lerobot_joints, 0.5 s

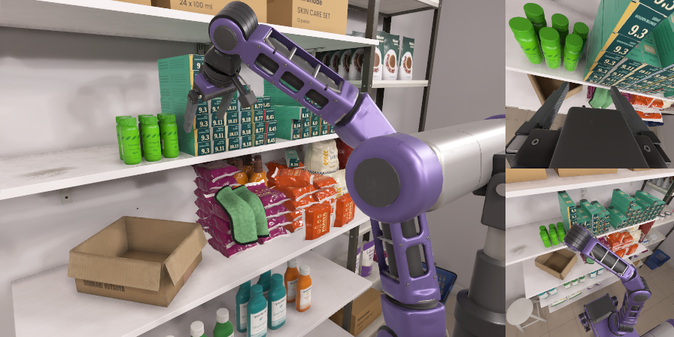R joints 30 15 91 55 -58 96 29, 471 152 1496, 71 -15 -69, 2 -97 23, 80. Torso joints 111. Camera -149 511 1575, 75 -61 -26, -63 -78 -1
{"j1.pos": 29.9, "j2.pos": 15.0, "j3.pos": 91.0, "j4.pos": 54.9, "j5.pos": -58.5, "j6.pos": 96.3, "j7.pos": 29.0, "grip.pos": 100, "t1.pos": 111.4}

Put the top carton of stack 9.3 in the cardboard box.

{"j1.pos": 37.7, "j2.pos": 17.2, "j3.pos": 112.5, "j4.pos": 52.2, "j5.pos": -72.6, "j6.pos": 93.0, "j7.pos": 34.7, "grip.pos": 100, "t1.pos": 111.8}
